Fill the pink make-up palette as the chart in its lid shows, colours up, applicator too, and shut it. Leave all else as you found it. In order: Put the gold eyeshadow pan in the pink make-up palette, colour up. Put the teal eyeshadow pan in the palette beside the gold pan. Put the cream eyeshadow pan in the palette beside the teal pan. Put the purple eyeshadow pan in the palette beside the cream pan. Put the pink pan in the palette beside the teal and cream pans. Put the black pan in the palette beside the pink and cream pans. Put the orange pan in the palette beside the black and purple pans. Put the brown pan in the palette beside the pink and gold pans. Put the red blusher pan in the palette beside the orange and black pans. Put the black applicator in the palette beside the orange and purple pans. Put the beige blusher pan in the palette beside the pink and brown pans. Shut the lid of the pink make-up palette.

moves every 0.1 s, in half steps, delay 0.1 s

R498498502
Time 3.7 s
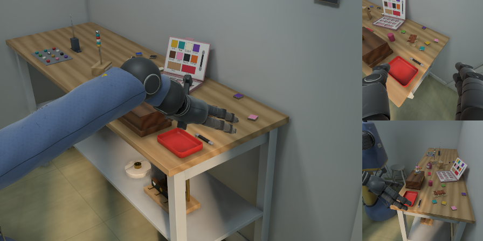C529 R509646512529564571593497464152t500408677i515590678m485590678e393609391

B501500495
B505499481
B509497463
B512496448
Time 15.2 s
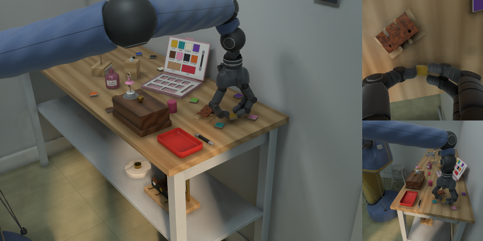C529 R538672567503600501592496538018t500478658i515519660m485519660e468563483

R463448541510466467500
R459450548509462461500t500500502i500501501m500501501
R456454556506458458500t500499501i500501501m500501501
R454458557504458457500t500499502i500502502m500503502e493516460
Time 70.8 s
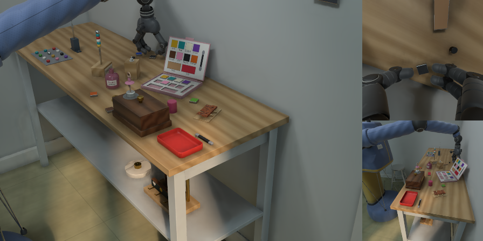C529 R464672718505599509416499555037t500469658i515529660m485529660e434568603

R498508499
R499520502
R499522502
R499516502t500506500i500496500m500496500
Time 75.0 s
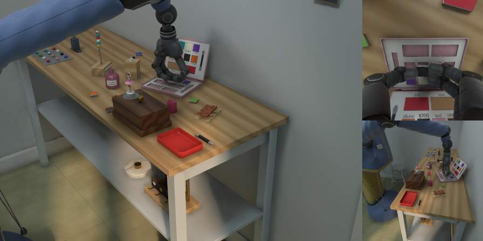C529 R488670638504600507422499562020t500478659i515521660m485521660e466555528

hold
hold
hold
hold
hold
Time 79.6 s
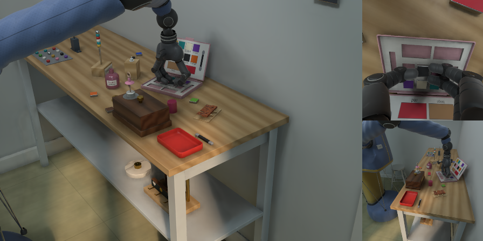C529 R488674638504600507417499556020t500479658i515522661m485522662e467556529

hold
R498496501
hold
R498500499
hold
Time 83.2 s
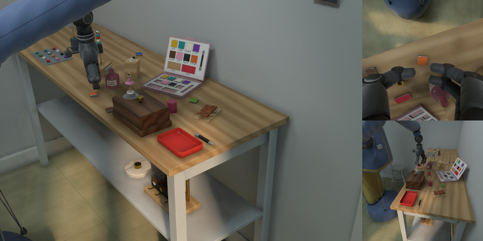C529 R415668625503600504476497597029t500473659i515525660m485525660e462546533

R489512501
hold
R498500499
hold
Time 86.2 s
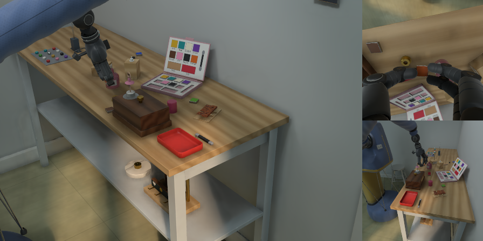C529 R431661623522595523459488591020t500477659i515520660m485520660e462542516

R595498511515474463500e518538439
R601504524502472471500e515538456
R605510533489472482500
R603506533475476501500
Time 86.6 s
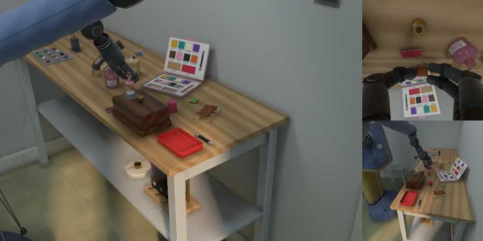C529 R452661625537585538440491579020t500477659i515520660m485520660e466548504

R598504527466478515500
R595504524464480525500e502502544
R592508521463480527500e499498568
R584506519467482526500e497500582
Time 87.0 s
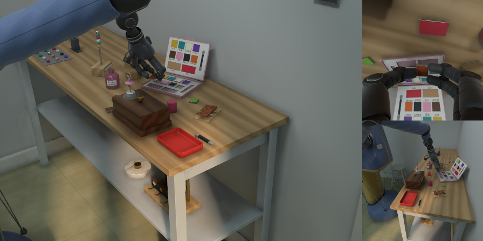C529 R473663631524594524427501569020t500477659i515520660m485520660e467551508

R575510516472484523500
R561514512478488519500
R548518508483490514500
R534516504490494507500
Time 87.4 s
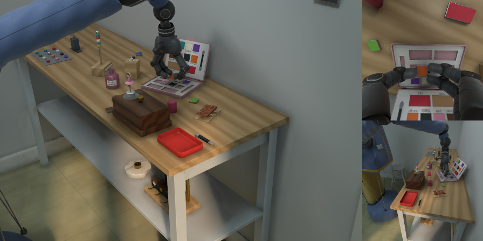C529 R489666633504600506420500559020t500477659i515520660m485520660e466552525

R522512502495498503500
R511510499498500501500
R502506499498500499500
hold
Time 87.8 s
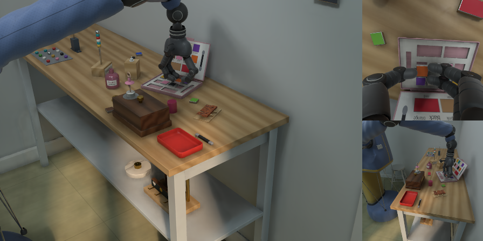C529 R495670634499600501418499557020t500477659i515520660m485520660e466554531

hold
hold
hold
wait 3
R498508499
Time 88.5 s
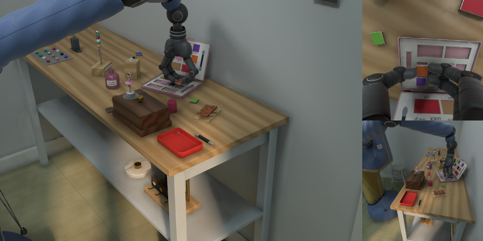C529 R495670634500600500418500557020t500477659i515520660m485520660e466554532

R498518499
R498518499
R498508499
R498502501
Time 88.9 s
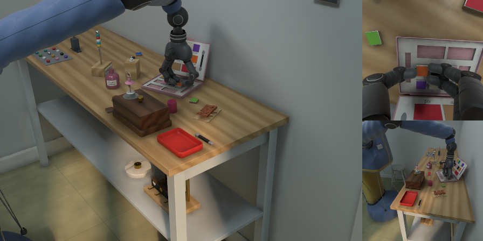C529 R495673633500600500418500557020t500477659i515520660m485520660e466556532

R498500501
R498500501500498500500
hold
hold
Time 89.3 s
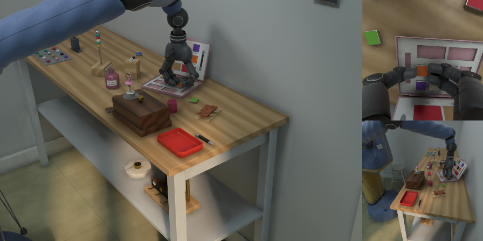C529 R495674633500600500417500556020t500477659i515520660m485520660e467557532

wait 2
Rt500503499i500498499m500498499
Rt500501500i500499500m500499500
Rt500498500i500502500m500502500
Rt500497500i500503500m500503500
hold
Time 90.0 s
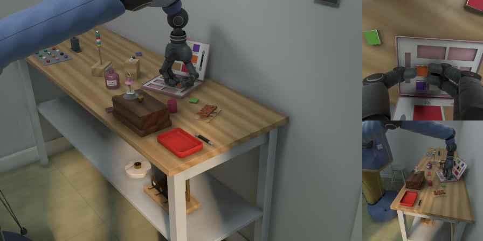C529 R495674634500600500417500556021t500477659i515520660m485520660e467557532

Rt500499500
R496492501t500499500i500503500m500503500
R496486501501500498500
R492474500504496495500
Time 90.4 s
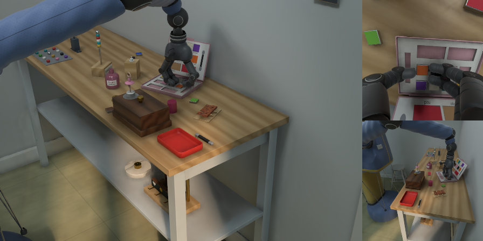C529 R495674634500600500417500556027t500474659i515524660m485524660e467556532

R483462495507492492500e496476470
R469452485510486486500
R454448474514480479500
R441448466519474472500
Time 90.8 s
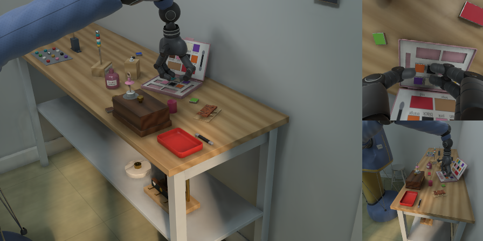C529 R491666632508600506414504550029t500474659i515525661m485525660e466551525

R433450459520470466500e490470393
R428452456519468464500e486472398
R424456455516466461500e486478406
R420466452511466464500e485484423
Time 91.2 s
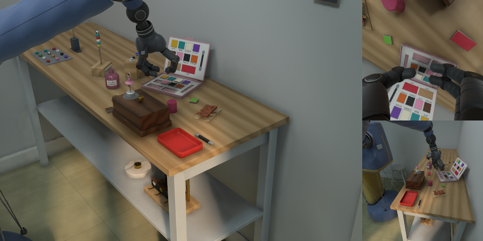C529 R477656624529593524407521532029t500474659i515525661m485525660e463544504

R415480448503464470500e487486438
R416494446491462483500e488488457
R419512449475462499500e494490479
R427526451467464513500e497496495
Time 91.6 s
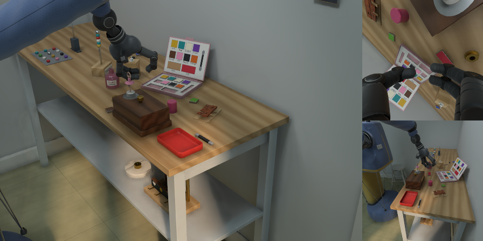C529 R461653613538587532408538506029t500474659i515525661m485525660e460539491

R434532454463464520500e501500504
R437536452464466525500e503504509
R437540450465466527500e506510516
R441538453467470528500
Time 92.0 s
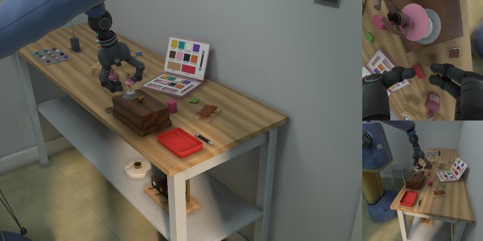C529 R445662601516598515406520471029t500474659i515525661m485525660e460538492

R445538459474474526500
R454534466480480519500
R464530473488488513500
R474520482493494508500
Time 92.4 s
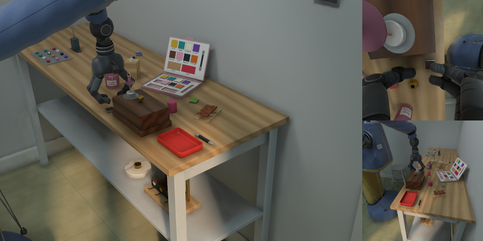C529 R436668593503600502410503456029t500474659i515525661m485525660e461541495

R483512489
R491504495
Re498498501
hold
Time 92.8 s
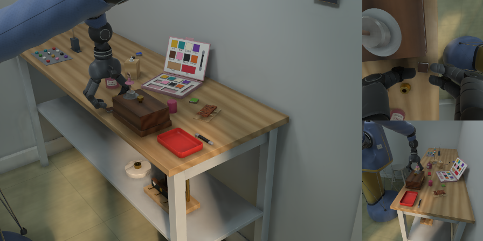C529 R433671591500600501411500454029t500474659i515525661m485525660e462543495

hold
hold
hold
hold
R496510499
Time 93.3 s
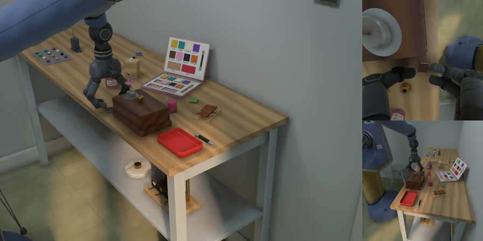C529 R433671591500600501411500455029t500474659i515525661m485525660e462542496

R497520497
R499522498
R500516500t500506500i500495500m500495500
R498508501
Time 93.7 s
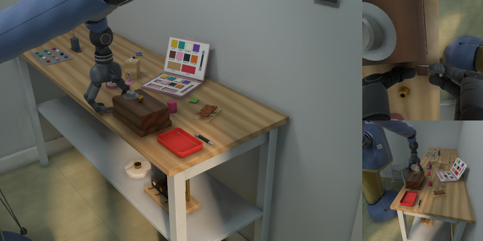C529 R433675591500600500411500455029t500474659i515525661m485525660e463544496

R496502501i500494500m500495500
Rt500503500i500495500m500495500
Rt500500499i500499499m500499499
Rt500502497i500498498m500498498
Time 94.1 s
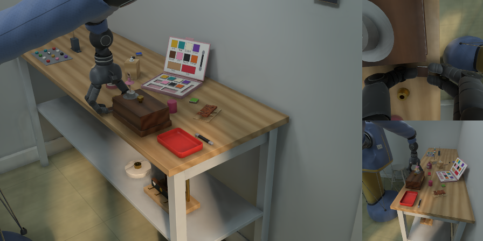C529 R433676591500600501411500455020t500478660i515521661m485521661e463545497

Rt500504496i500497497m500497497
Ri500497498m500497498
Rt500505498i500496499m500496499
hold
R498492501
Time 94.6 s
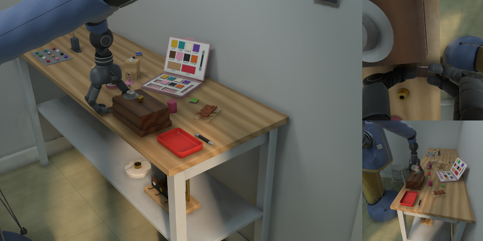C529 R433676591500600501411500455021t500478658i515521660m485521660e463545497

R499486504
R502474509
R506462514501498496500
R515448527507496492500e485472494
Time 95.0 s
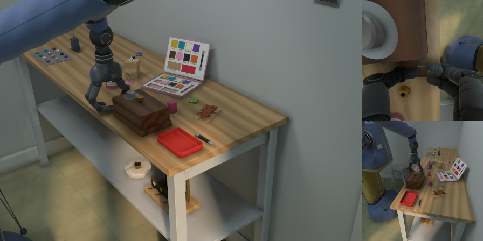C529 R433674592500600501411500454020t500478659i515521660m485520660e463544497

R527438543513492485500
R540444564520486475500
R550460577527480466500e494490505
R556478585528478460500e503502511
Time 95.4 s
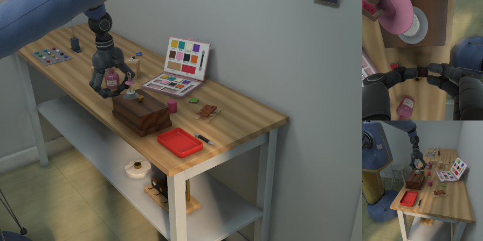C529 R441662603513598512416517448020t500478659i515521660m485520660e459537497

R558488586528476460500e508512517
R561496589515474471500e511518533
R565500590498472485500e512518550
R565508592482474505500e508514579
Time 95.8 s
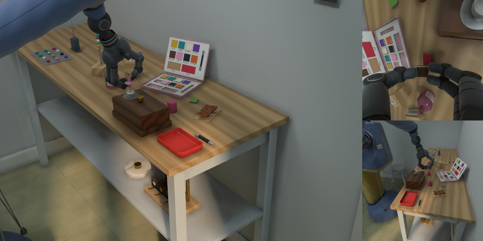C529 R453660619530591528431541440020t500478659i515520660m485520660e460538502

R559516588469478520500e504512607
R553520582467482528500e500516621
R544520571471484527500
R537520557477488520500
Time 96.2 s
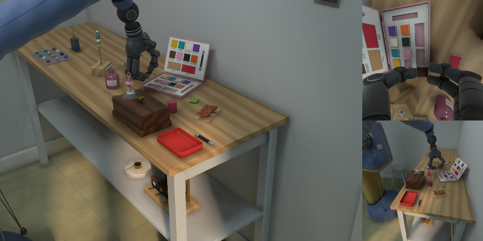C529 R466663637515598514439520424020t500478659i515520660m485520660e460540524

R531520544483490516500
R522520531488494511500
R515516519494496505500
R506512508498498501500
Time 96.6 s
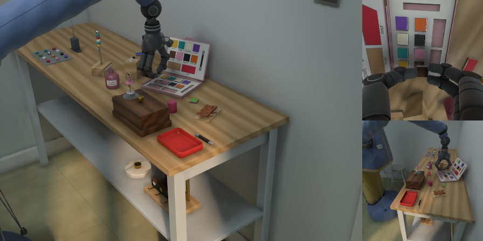C529 R473669647500600500443500418020t500478659i515520660m485520660e459545544

R501506502
R499500502
hold
hold
